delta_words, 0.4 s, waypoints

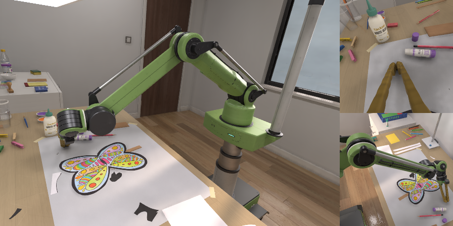R -423 490 775, -41 70 58, 82 0 58, 0. Camera 1263, 4 35 93, 99 -11 0

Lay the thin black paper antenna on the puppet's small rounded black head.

R right 29 up 44 near 18 close 1
